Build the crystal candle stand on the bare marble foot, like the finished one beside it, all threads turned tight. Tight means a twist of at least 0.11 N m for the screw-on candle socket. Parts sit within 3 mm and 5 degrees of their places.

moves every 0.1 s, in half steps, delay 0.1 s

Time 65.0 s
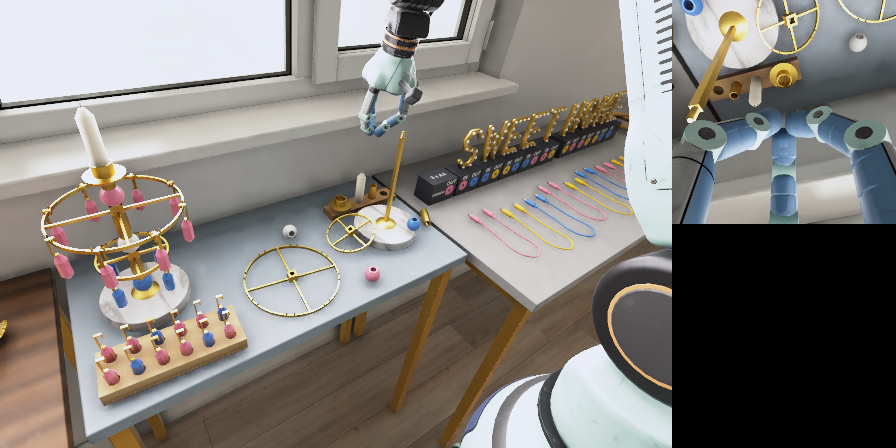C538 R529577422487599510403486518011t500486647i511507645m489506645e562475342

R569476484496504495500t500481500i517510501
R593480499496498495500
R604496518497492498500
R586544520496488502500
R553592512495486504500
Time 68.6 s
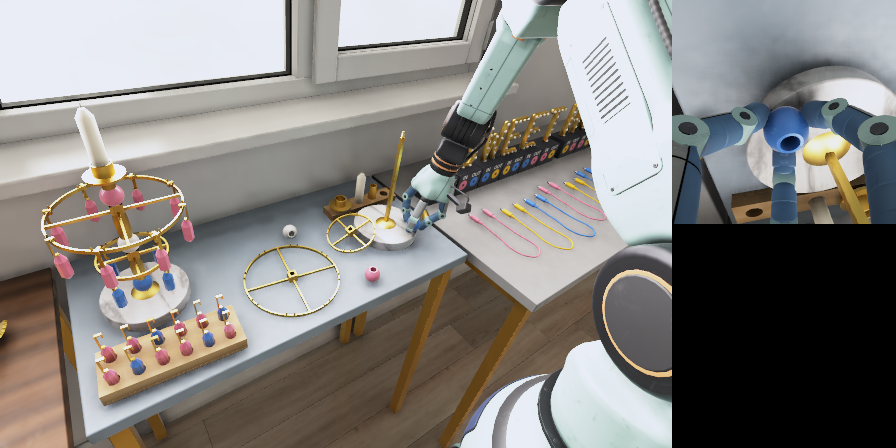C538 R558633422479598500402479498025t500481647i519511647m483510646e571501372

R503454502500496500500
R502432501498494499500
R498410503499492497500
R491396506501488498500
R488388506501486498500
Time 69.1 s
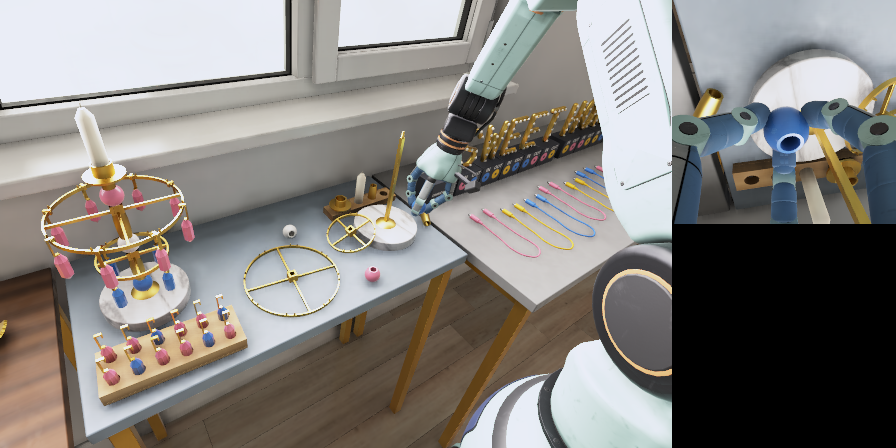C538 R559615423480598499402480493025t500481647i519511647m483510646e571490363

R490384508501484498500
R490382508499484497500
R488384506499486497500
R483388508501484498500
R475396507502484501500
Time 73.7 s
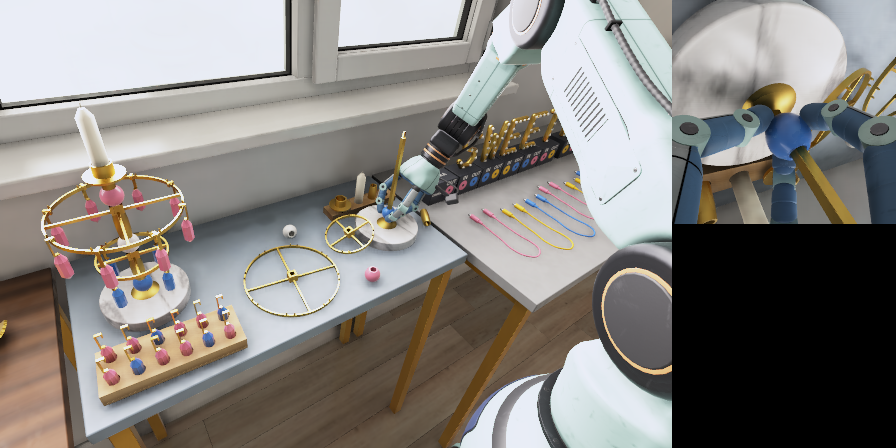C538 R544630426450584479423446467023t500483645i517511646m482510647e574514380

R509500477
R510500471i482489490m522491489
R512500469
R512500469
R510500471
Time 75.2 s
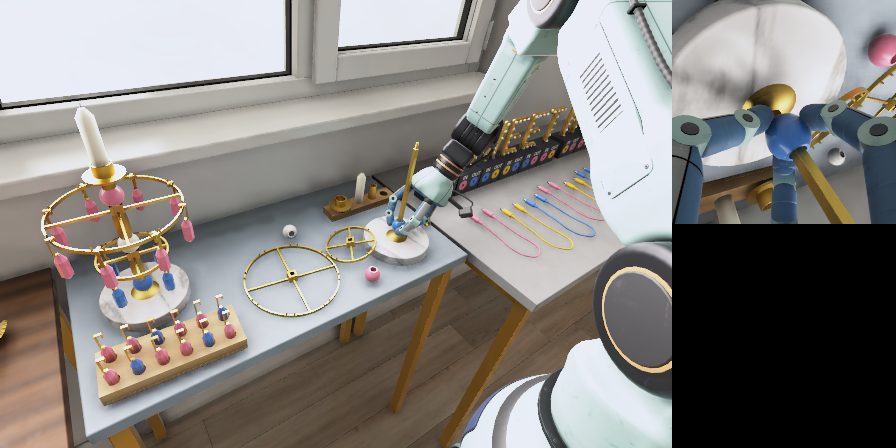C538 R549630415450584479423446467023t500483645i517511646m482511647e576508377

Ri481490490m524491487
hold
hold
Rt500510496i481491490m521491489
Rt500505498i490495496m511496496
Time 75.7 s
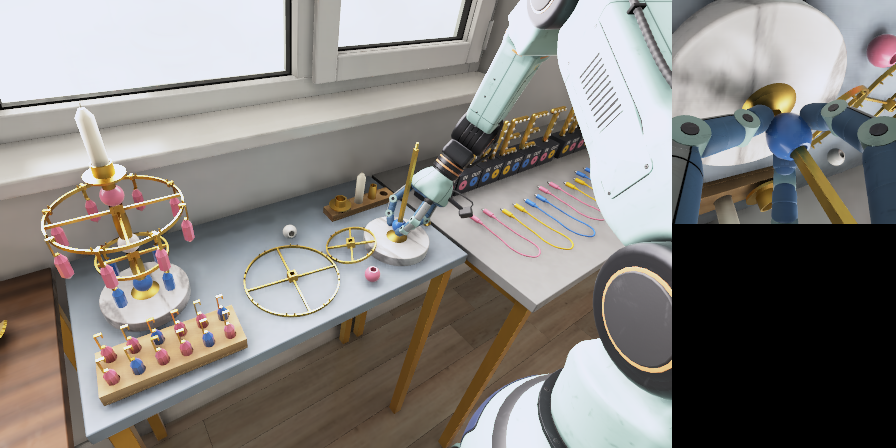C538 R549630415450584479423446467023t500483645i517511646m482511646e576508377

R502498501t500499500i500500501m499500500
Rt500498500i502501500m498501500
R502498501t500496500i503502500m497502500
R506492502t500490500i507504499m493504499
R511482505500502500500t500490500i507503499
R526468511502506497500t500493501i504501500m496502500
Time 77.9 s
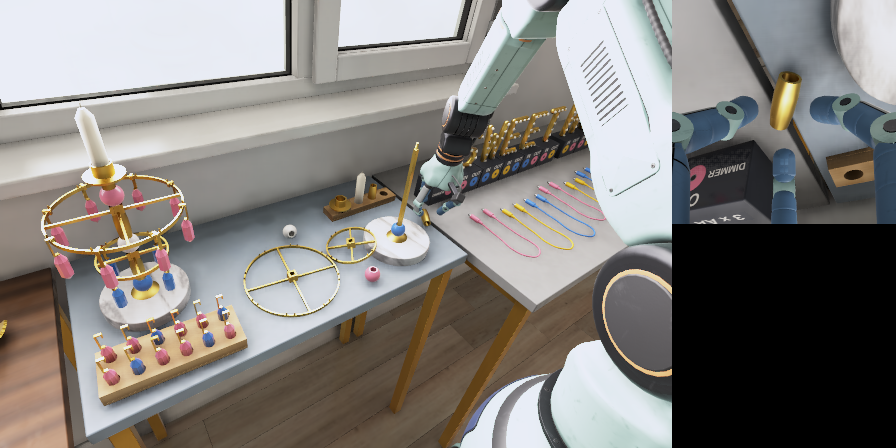C538 R570632438497599517406492533042t500472647i525515647m474515647e571503374

Rt500505500i497498500
Rt500503500i497498500m497501500
Ri497498500m498501500
hold
hold
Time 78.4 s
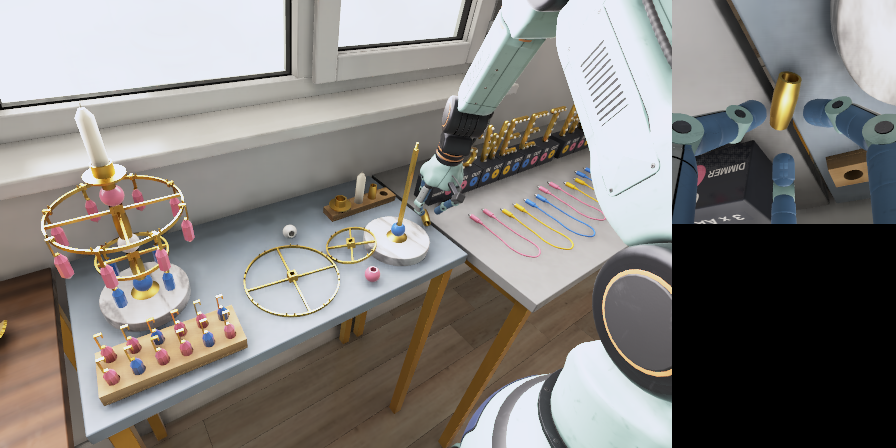C538 R570632438497599517406492533038t500477647i520512647m469518647e571503374

hold
hold
R499508502500504500500
R498518506500508500500
R499526509500508500500
R500530507500506500500
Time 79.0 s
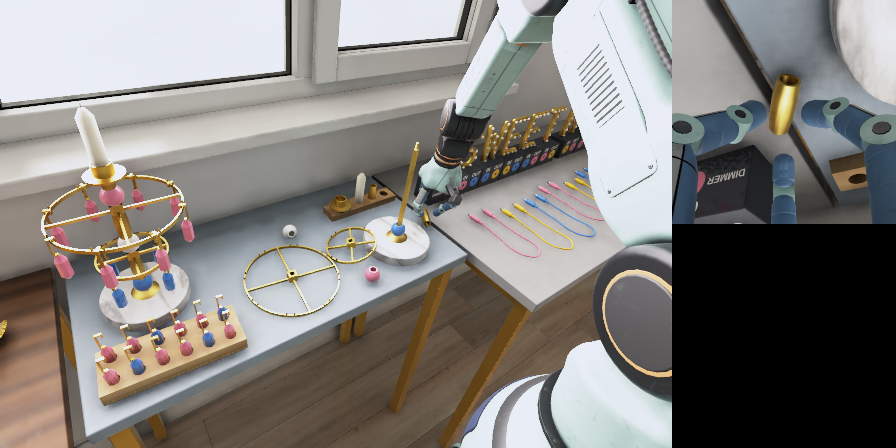C538 R570635439498599517407492537038t500477647i520511647m469518647e571506375

R499524504
R499516502
R499508502
hold
hold
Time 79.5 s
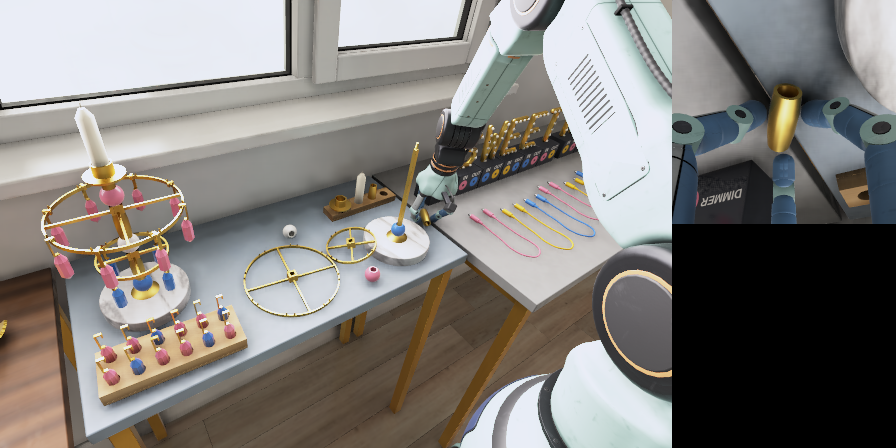C538 R569639440498599517408492538038t500477647i520511647m469518647e571509377

Rt500505500i495498500
Rt500510500i491495500
Rt500508500i492496501
Rt500504499i492495499
Ri492494497
Rt500504496i493493495
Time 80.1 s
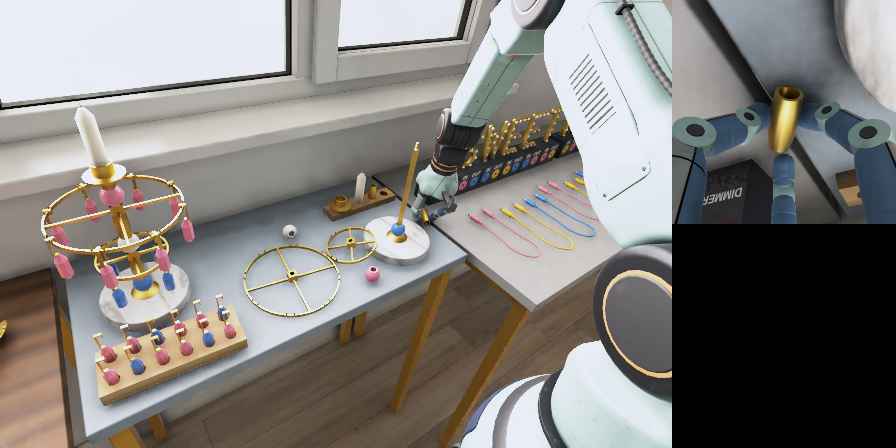C538 R569639440498599517408491538032t500482648i514510648m469518647e571508377

Rt500505495i497493496
Rt500506494i501493497
Rt500508495i504493497
Rt500508497i504492497
hold
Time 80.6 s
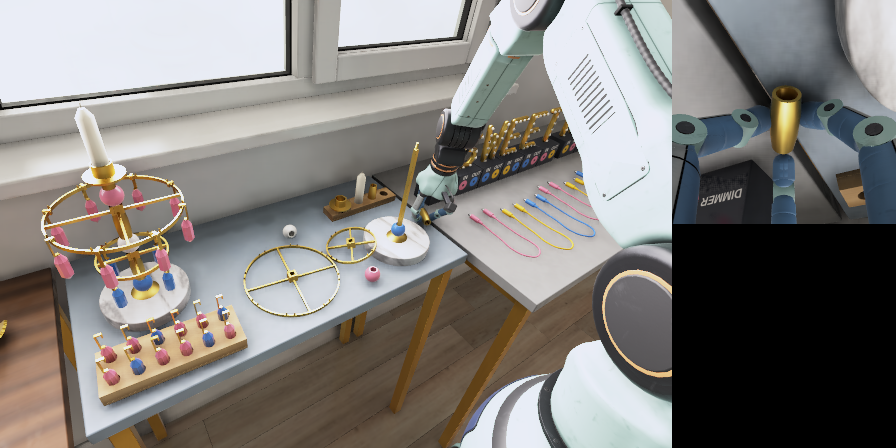C538 R569639440498599517408492538033t500484644i520508647m469518647e571509377

hold
R501490498
R501476496500502500500
R502466480500510500500
R501462457499522502500
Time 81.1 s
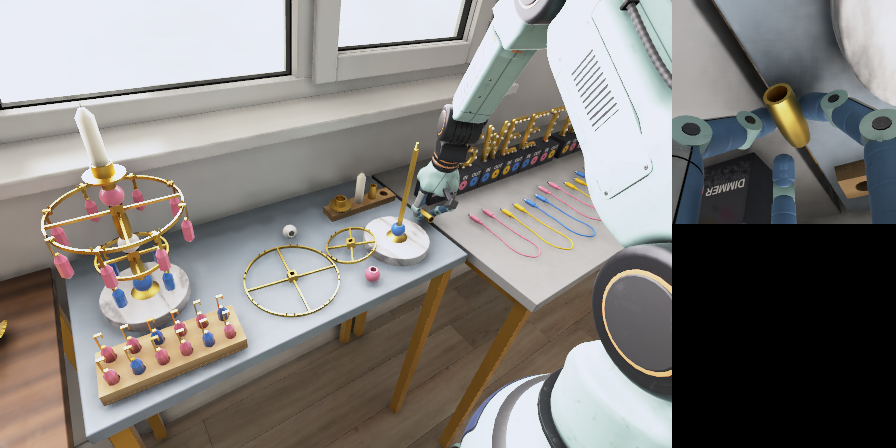C538 R570635438498599517409492541034t500486644i524506646m469518647e571504375

R501464425497536505500
R499470400494548505500
R485474388494552505500
R466478387495550507500
R438486399495542507500
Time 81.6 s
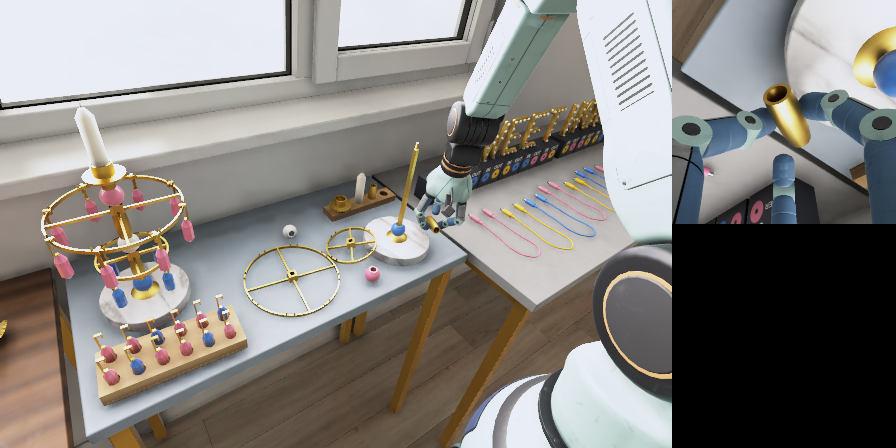C538 R567627412500599514434489574034t500486644i524506646m469518647e568489362

R415494415497532505500
R400498426498524503500
R394500435498520503500
R392500438498520503500
R391500437499520502500
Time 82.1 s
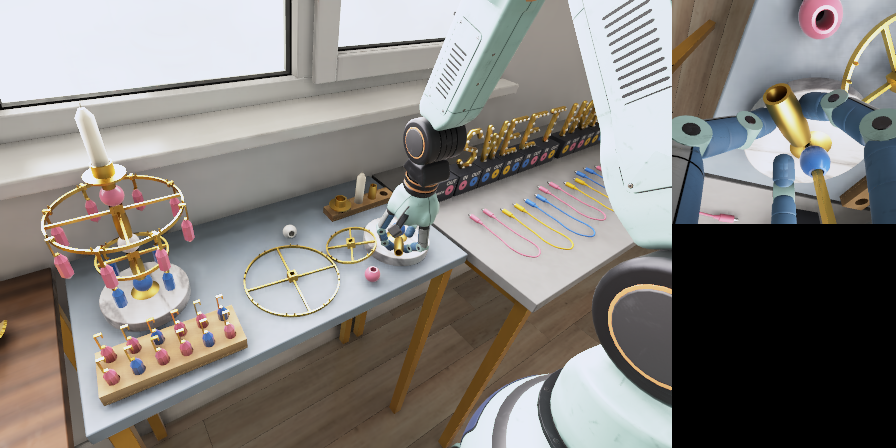C538 R541626392500599513454489588034t500486644i524506646m469518647e554484352

R389500436499520502500
R391502437498520503500
R391502437499520502500
R392502438500522500500
R392502435498524499500
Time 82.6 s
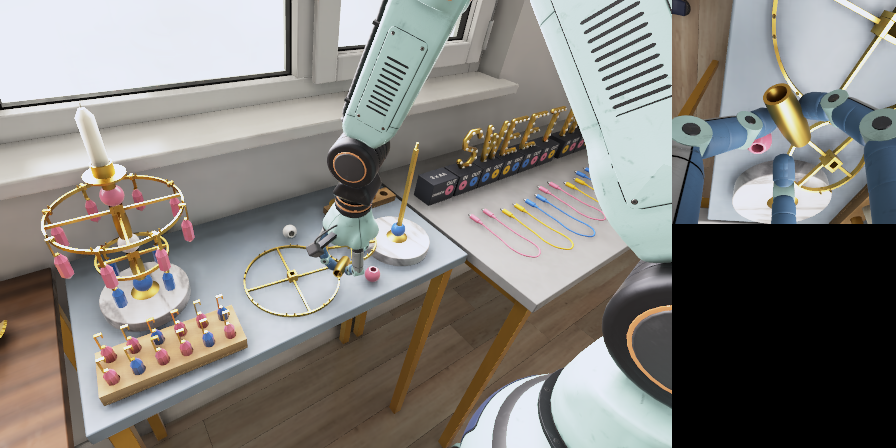C538 R512626375503599513471489595034t500486644i524506646m469518647e538486342

R393502436498524499500
R395502437499524494500
R398502440497524493500
R408502446497524493500
R427502457497520493500
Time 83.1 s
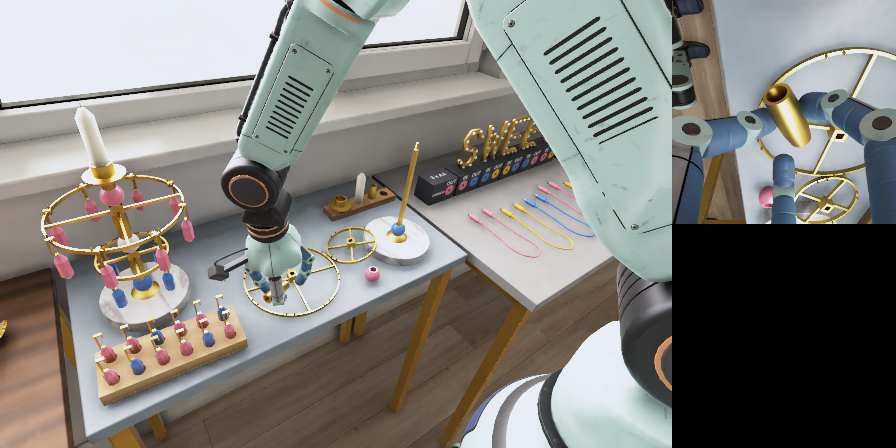C538 R485626358512599510493490599034t500486644i524506646m469518647e522492333

R452500472498512496500
R473500484498506499500
R487500494500504500500
R494500498500502500500
hold
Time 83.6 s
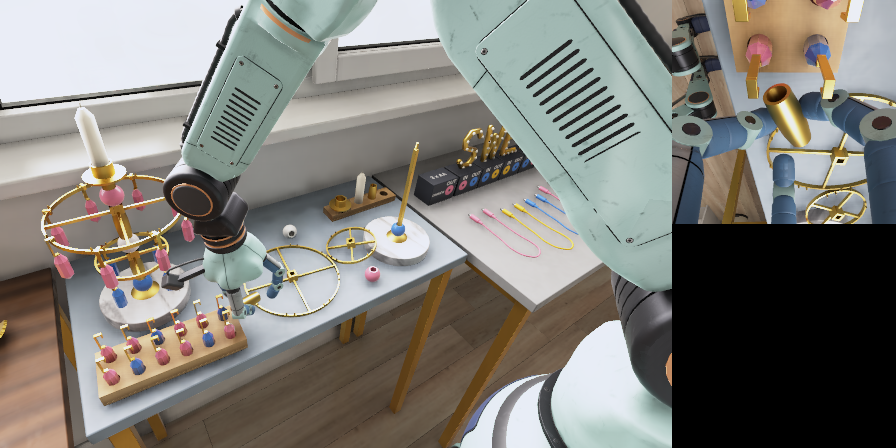C538 R477626354515598509499491600034t500486644i524506646m469518647e517496331

hold
hold
R503508502
R504516505
R504520505
R505520503
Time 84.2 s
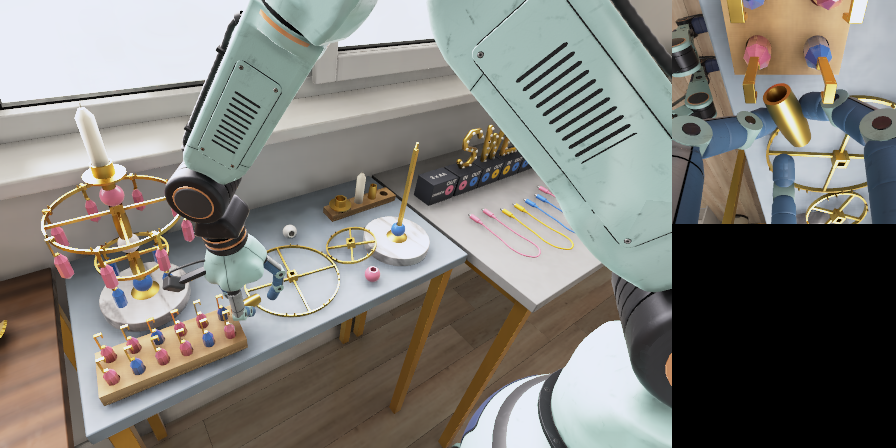C538 R478629354515599509499491600034t500486644i524506646m469518647e516497332

R503516502
R500512500
R500512500
R500512500
R500510500
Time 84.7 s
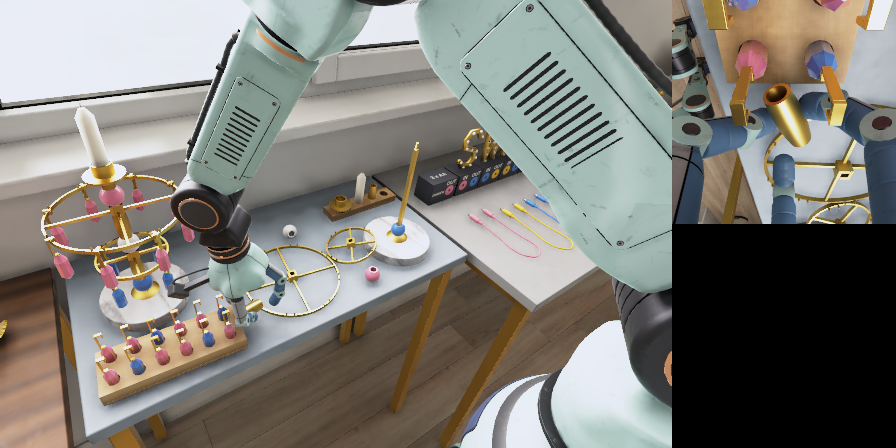C538 R478633354515599509499491600034t500486644i524506646m469518647e514500333

R500510500
R500510500
R500508500
hold
hold
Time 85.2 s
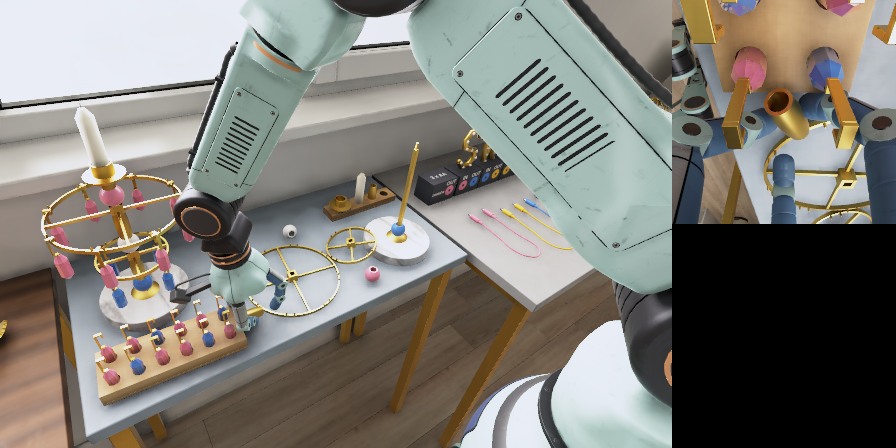C538 R478635354515599509499491600033t500486644i524506646m469518647e514501333

hold
R500494500
R502486501
R503476502
R505468503
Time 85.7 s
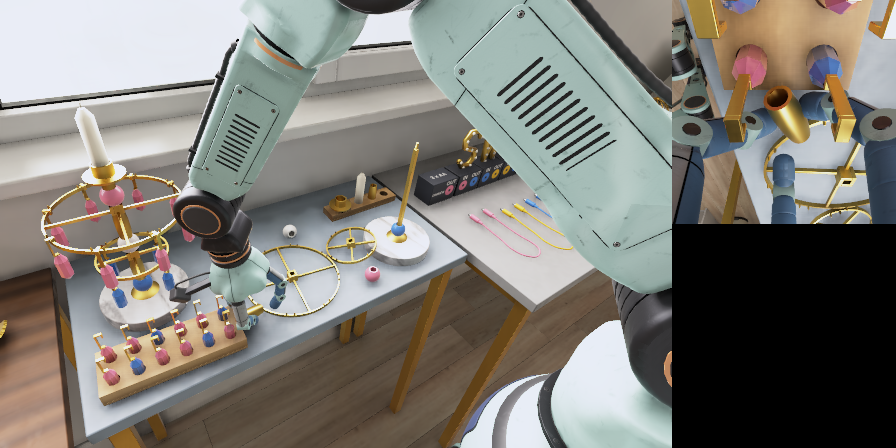C538 R478633355515599509499491600034t500486644i524506647m469518647e515499333

R503472502
R503480502
R502490501
hold
hold
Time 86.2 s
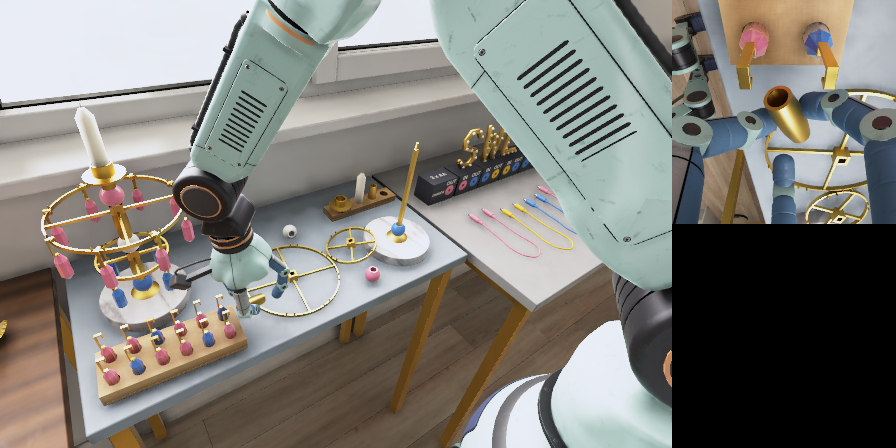C538 R479628355515599509499491600034t500486644i524506647m469518647e517496332

Rt500495504i487503500m508495500
Rt500492506i486507501m509495501
Rt500492506i486507501m509495501
Rt500494504i486504498m510495500
Rt500501499i498498499m507496499
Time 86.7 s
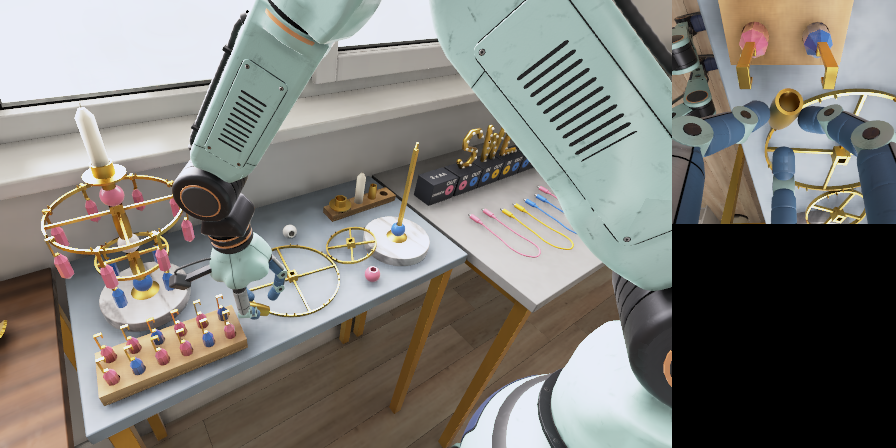C538 R479628355515599509499491600028t500478650i511514648m477513648e517496332

Rt500505497i504495499
Rt500506496i508495500
Ri506497500
hold
hold
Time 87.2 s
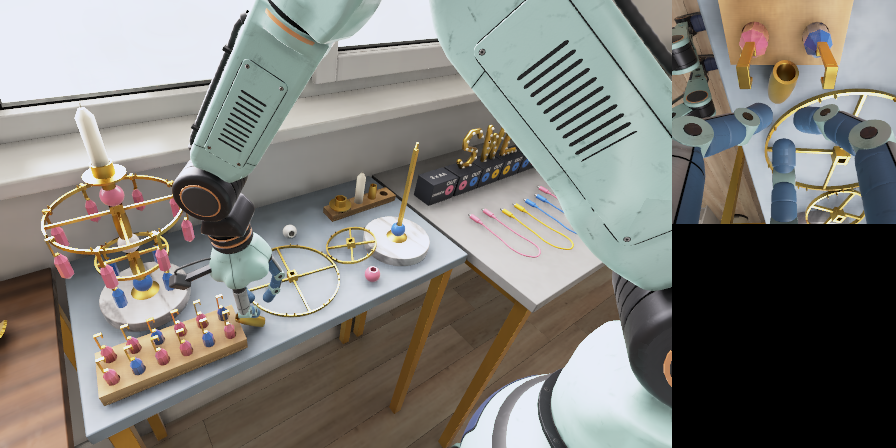C538 R479628355515599509499491600020t500483647i514509647m483510647e517496332

hold
R498502499500504500500
R498502496499510502500
R496504492497516505500
R496504492497520508500
R496504495498518506500
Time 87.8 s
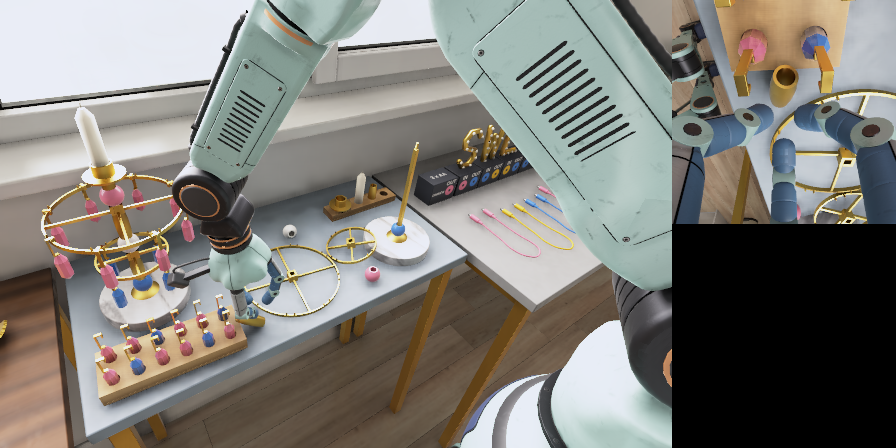C538 R478628354513599506508493599020t500483647i515509647m483510647e517496333

R496502495498512503500
hold
R498500499500502500500
hold
hold
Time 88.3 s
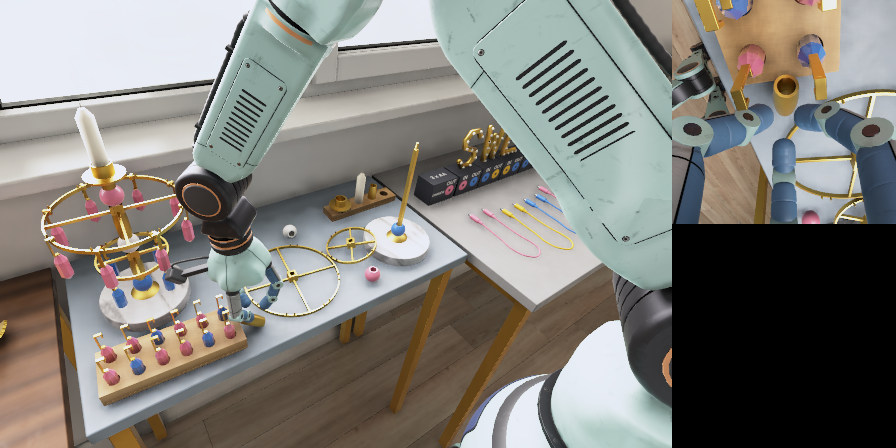C538 R478629353511599504516494598020t500483647i515509647m483510647e517496333

Rt500497499i503501499m497502499
hold
Rt500496500
Rt500495501i504502501m497502500
Ri504503501m496502500
hold
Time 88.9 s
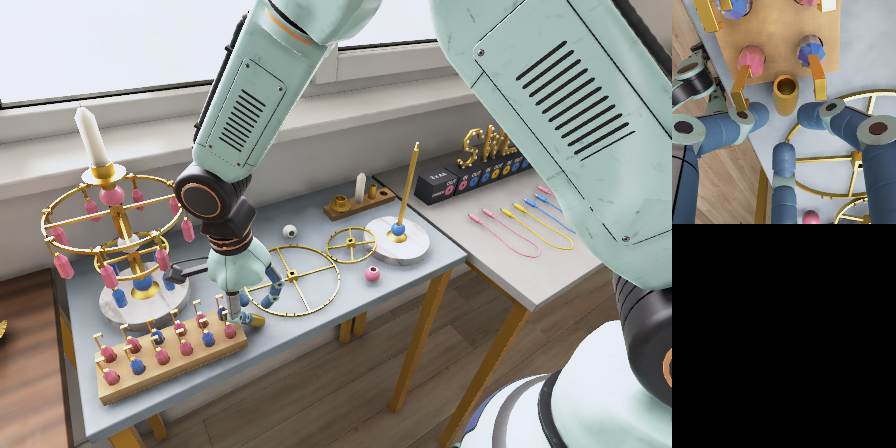C538 R478629353511599504516494598029t500477647i518510646m479512646e517496333

Rm496502500
Ri501501500m496502501
Rm496503501
Rm496503501
Rm496502500
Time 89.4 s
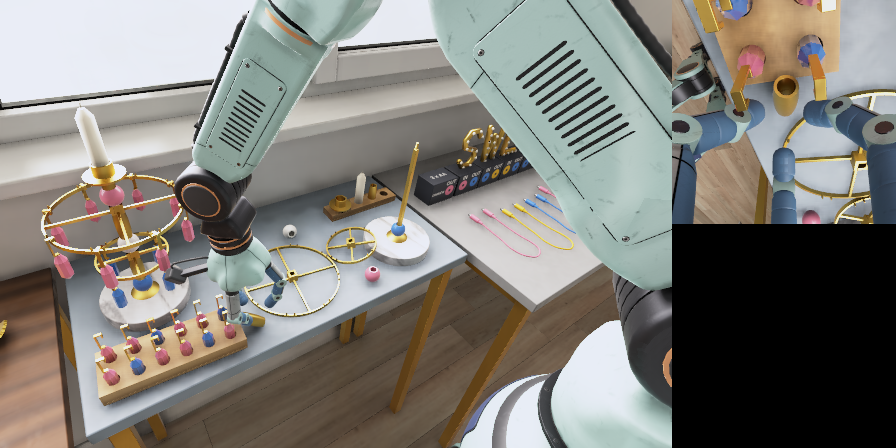C538 R478629353511599504516494598036t500476647i521512647m474515647e517496333

Rm496502500
hold
Rm498501500
hold
hold
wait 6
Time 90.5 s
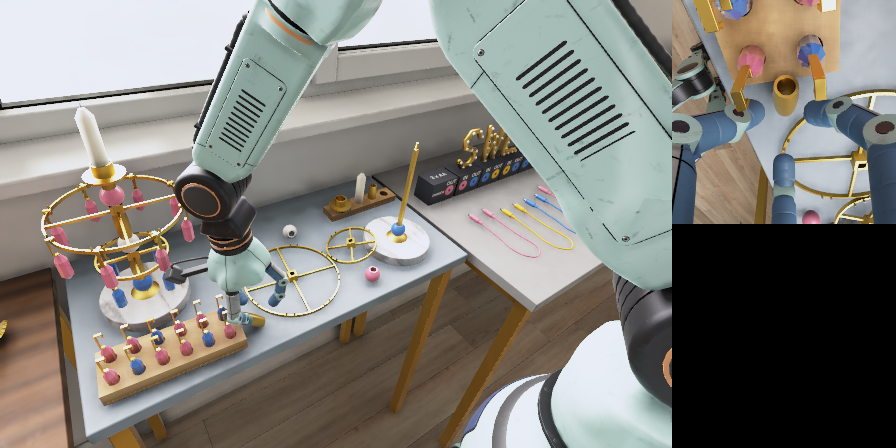C538 R478629353511599504516494598040t500476647i521512647m469518647e517496333

R502510501
R502520501
R503526502
R504528501
R503524499
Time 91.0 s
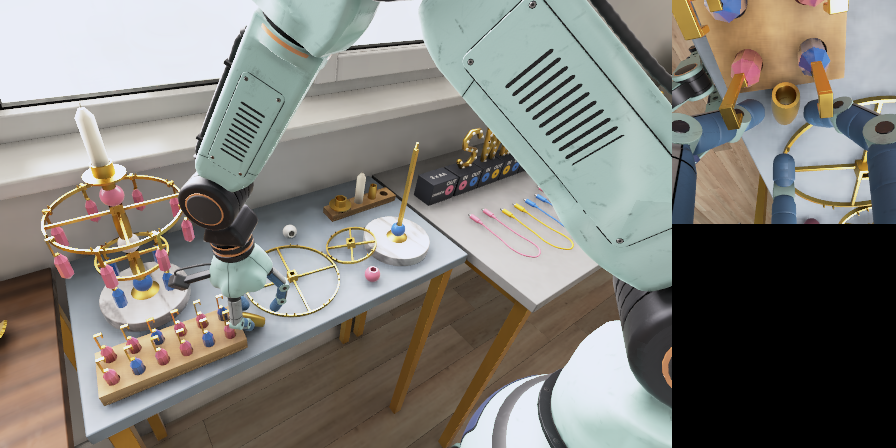C538 R478634353512599504516494598040t500476647i521512647m469518647e515499334

R502518501
hold
R500502500
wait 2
Rt500505500i496497500
hold
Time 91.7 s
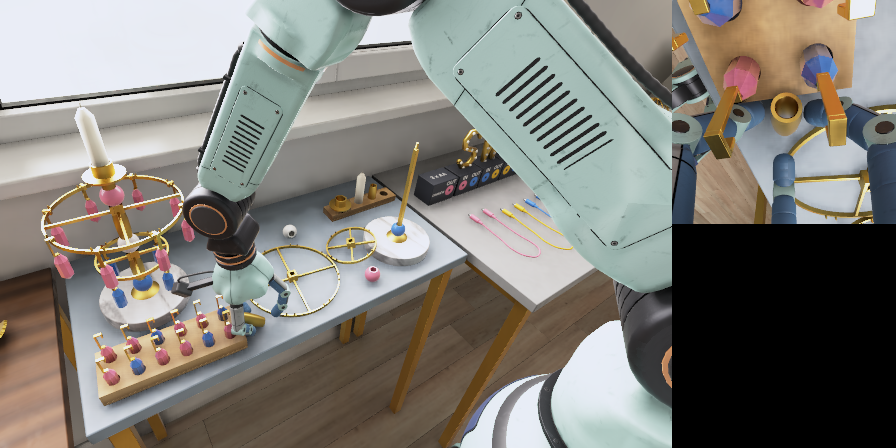C538 R478636353512599504516494598040t500476647i521512647m469518647e514501335

hold
Ri498499500
hold
hold
Ri498499500
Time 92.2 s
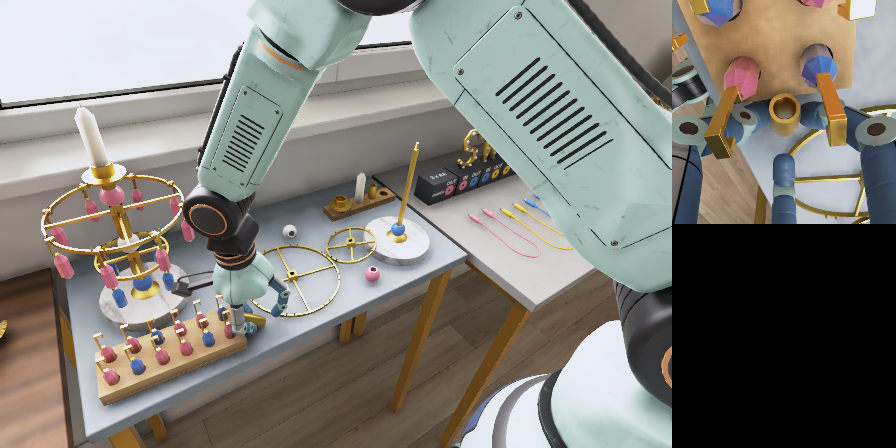C538 R478636353511599504516494598034t500480647i517510647m469518647e514501335

Ri497498499
hold
Rt500501499i497498498
Rt500502499i498498499
Rt500503498i499498499
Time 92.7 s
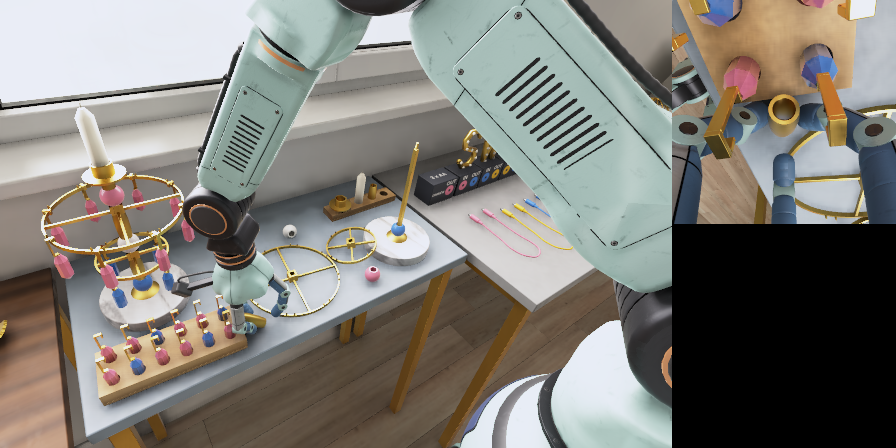C538 R478636353511599504516494598033t500480647i515509646m469518647e514501335

Rt500506498i499497499
Rt500508498i498496500
Rt500509499i497495500
Rt500508499i496494499
Ri493492497
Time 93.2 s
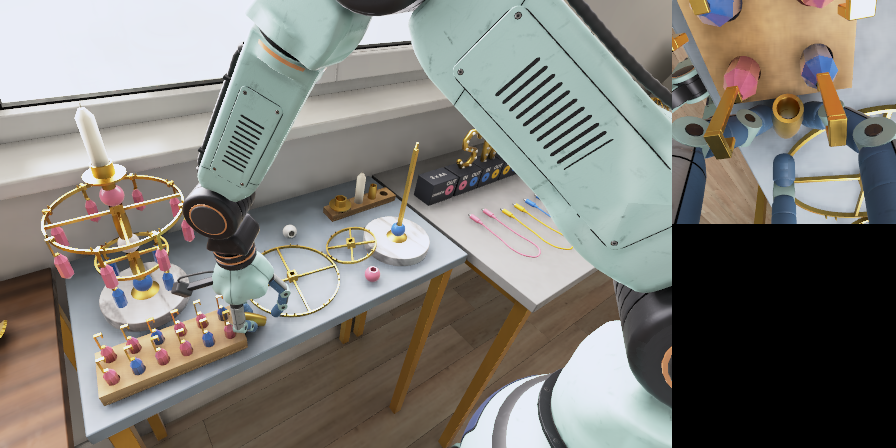C538 R478636353511599504516494598031t500485647i517511648m469518647e514501335

Rt500504498i491490495
hold
hold
hold
hold
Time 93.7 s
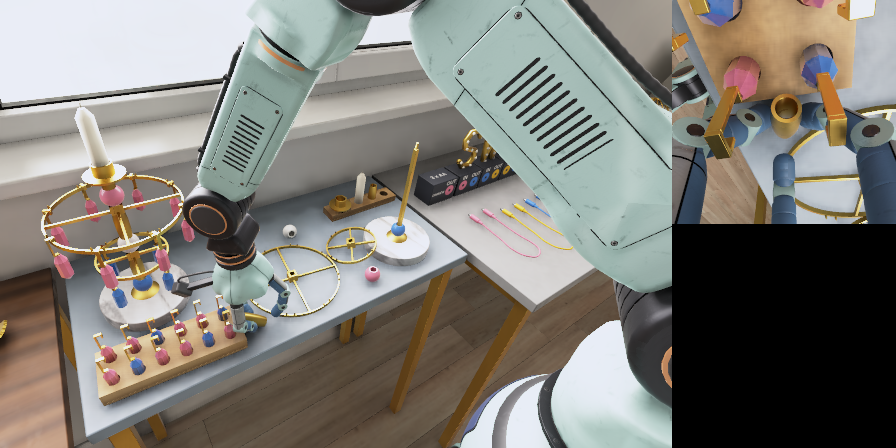C538 R478636353511599504516494598031t500483647i516510648m469518647e514501335

Rt500499499i499498498m509495501
Rt500499498i498497497
Rt500499497i499497497m510494500
Rt500502497i498496497m507496499
Rt500504498i497496498
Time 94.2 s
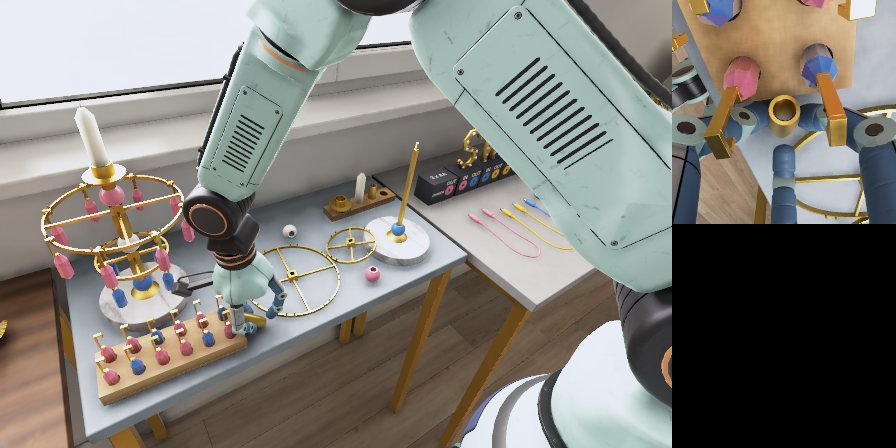C538 R478636353512599504516494598025t500480645i516509646m479512647e514501335

Rt500507499
hold
hold
hold
hold
R502494501
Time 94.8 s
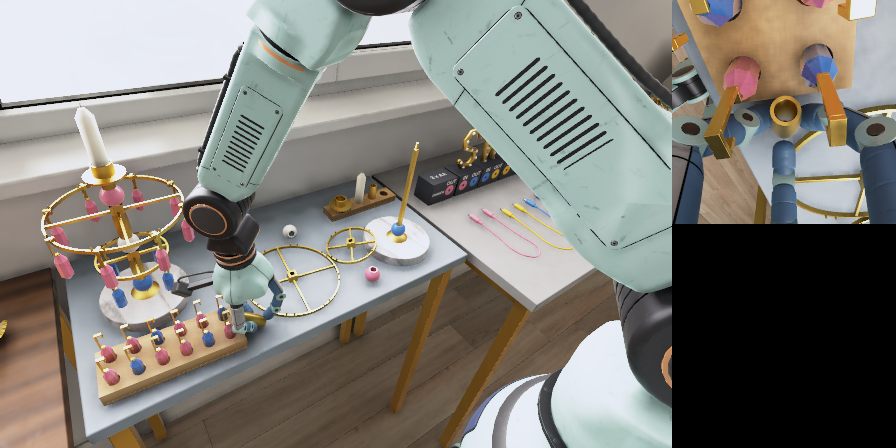C538 R478636353512599504516494598022t500483646i516510646m481511647e514501335

R502486501
R503476499
R504470501
R504474501
R502482501
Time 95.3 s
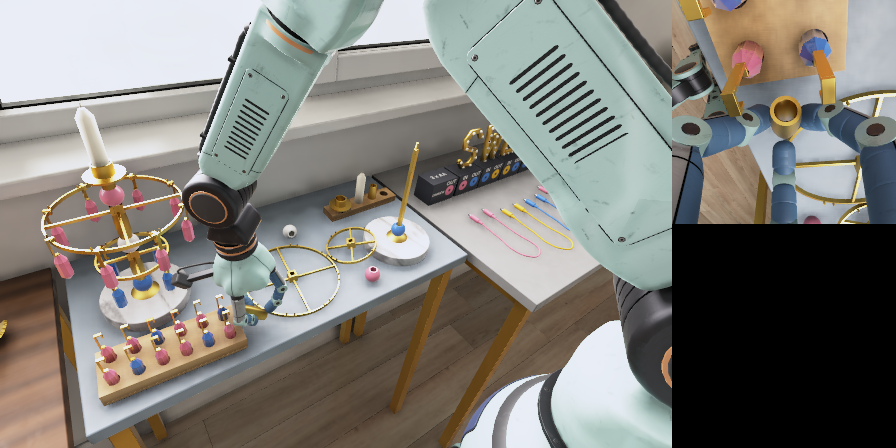C538 R479630354511599504516494598022t500483646i516510646m481511647e517497333

R502492501
hold
hold
hold
R499494509498498506500
R498486520495498514500
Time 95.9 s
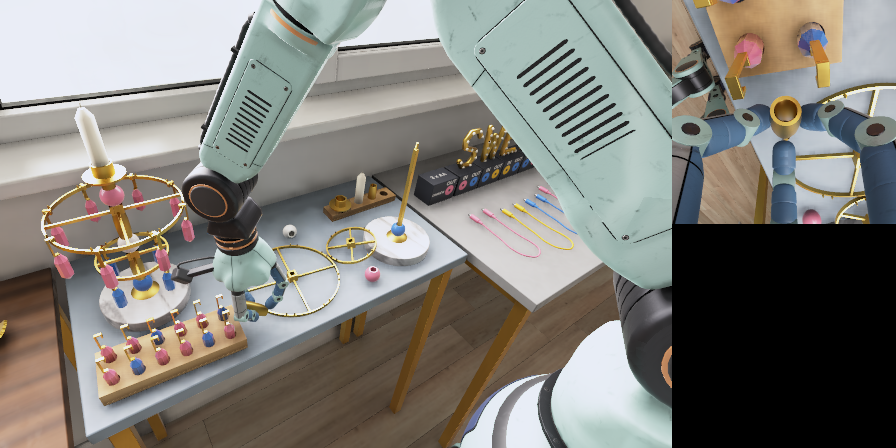C538 R479629354511599504516494599022t500483646i516510646m481511647e519496334

R497478539490496525500
R495474560486496534500
R490474585486502539500
R485480604484510540500
R476492612486516539500
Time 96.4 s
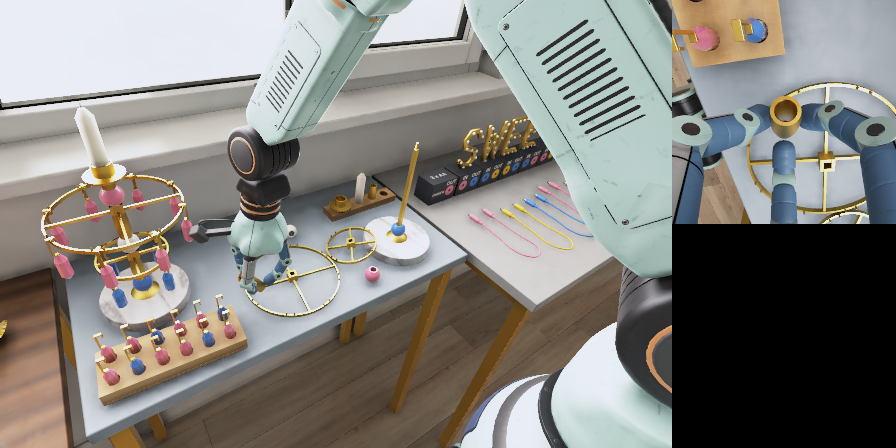C538 R477623369483598493516509598022t500483646i516510646m481511647e530493345

R468506609488518535500
R458524597487508540500
R448538583487494547500
R446544560489484548500
R453544536491478542500
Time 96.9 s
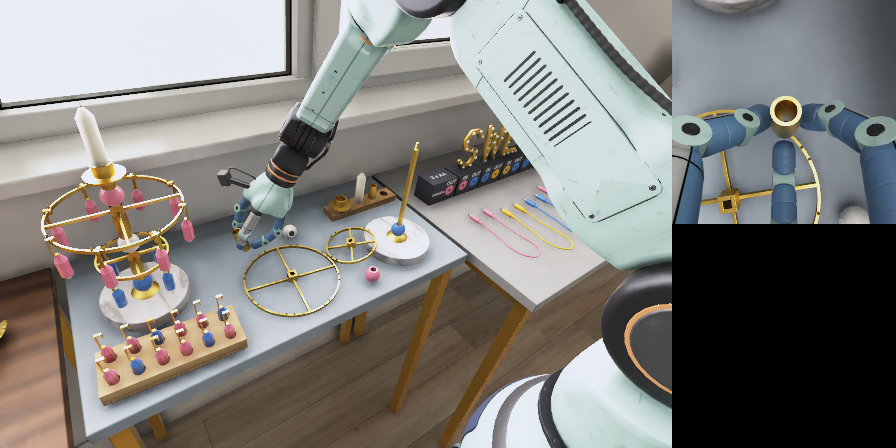C538 R464628395448584482513529595022t500483646i516510646m481511647e531512364

R467534516494480530500
R479520505495486518500
R488510499
R494506498498498503500
hold
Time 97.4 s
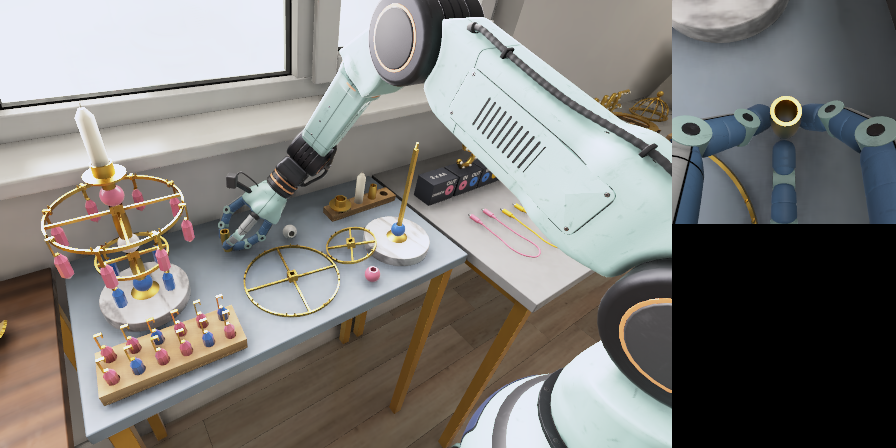C538 R458634399436571471495535594022t500483646i516510646m481511647e531525370

hold
R499500497502500501500
hold
R500500500
hold
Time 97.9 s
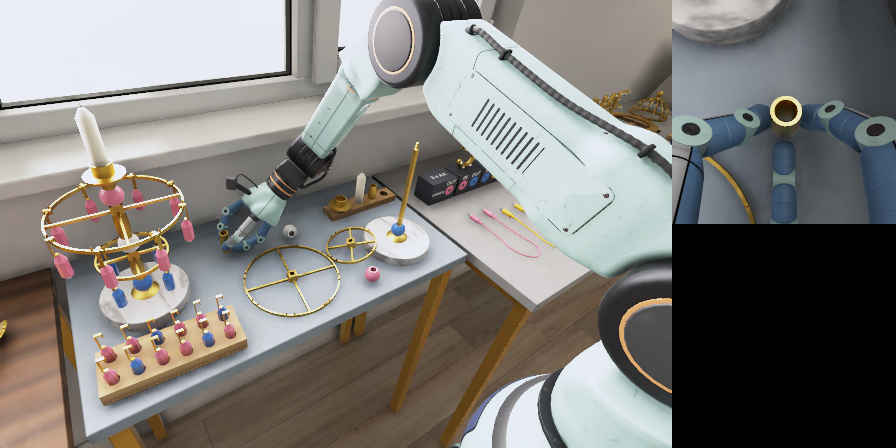C538 R457634398435571471495534594022t500483646i516510646m481511647e531525370

R499502502501500496500
R497506501502500494500
R498506499
R500506500
R502506501
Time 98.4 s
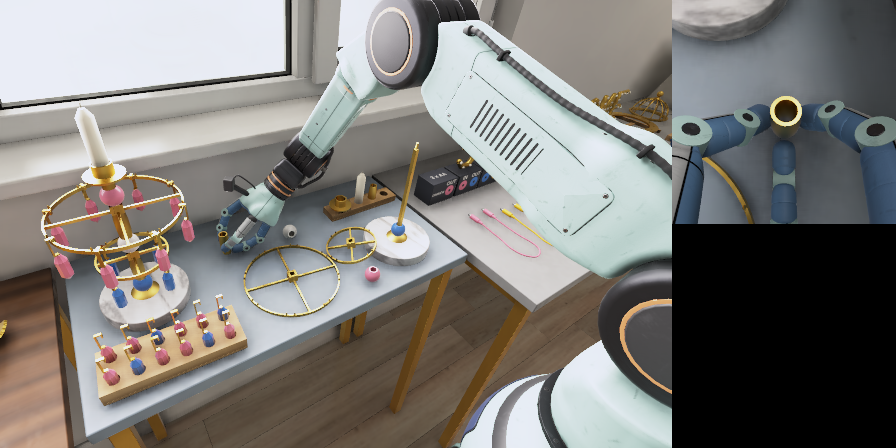C538 R457635399437572471496534594022t500483646i516510646m481511647e530526369

R500506500
R500504500
R500504500
hold
R500504500t500500501i499498501
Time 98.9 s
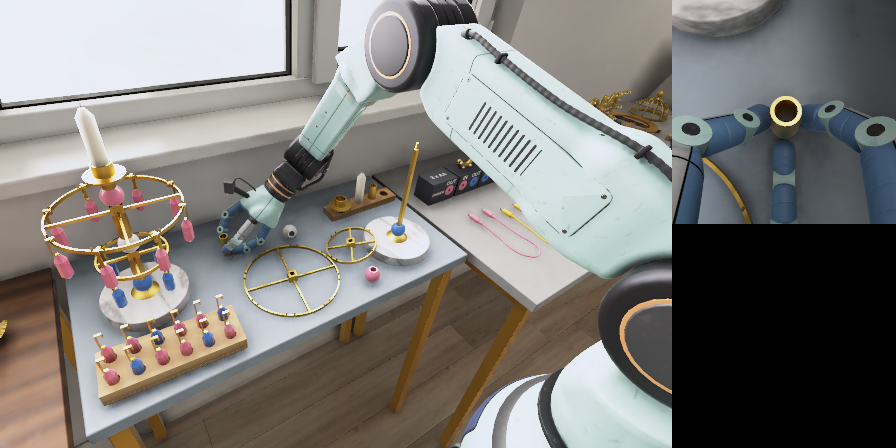C538 R457636399437572471496534594022t500483646i516510646m482510647e530526370

R500500500i498497501
Rt500500501i497496501
Rt500502500i496494499
Rt500503499i495494498
Rt500505498i495494496
